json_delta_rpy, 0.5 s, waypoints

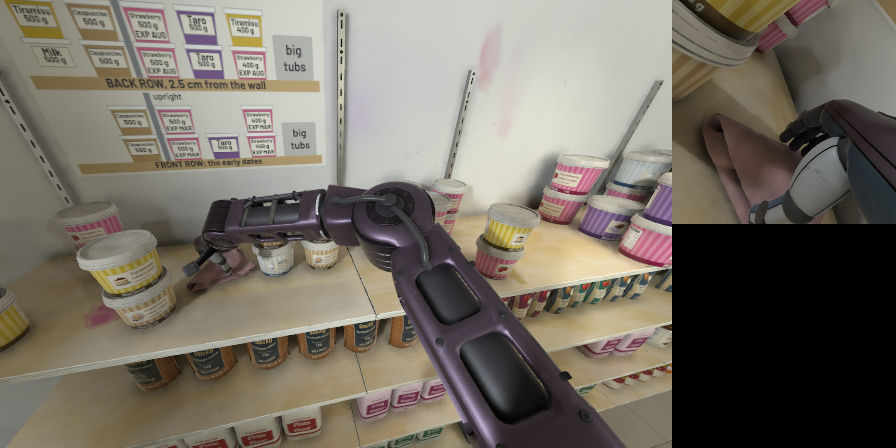R 599 170 1359, 28 1 -96, 68 71 20, 62, tips 12 2 104, 18 77 105, 4 76 105, -10 77 102, -22 76 91. Base. Head -11 28. Camera 142 -18 1683, 87 -17 -47, -19 -98 0

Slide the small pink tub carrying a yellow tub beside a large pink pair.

{"arm": {"position": {"x": -0.4, "y": 0.0, "z": 194.1}, "thumb": {"thumb_x": 0.0, "thumb_y": -0.3, "thumb_z": 0.0}, "index": {"index_x": 0.0, "index_y": 0.2, "index_z": 0.0}, "middle": {"middle_x": 0.0, "middle_y": 0.2, "middle_z": 0.0}, "ring": {"ring_x": 0.0, "ring_y": 0.2, "ring_z": 0.0}, "little": {"little_x": -0.6, "little_y": 2.9, "little_z": -1.2}}, "base": {"forward": 0.1, "left": -0.1, "turn_left": 0.0}, "head": {"pan": 0.2, "tilt": -0.1}}
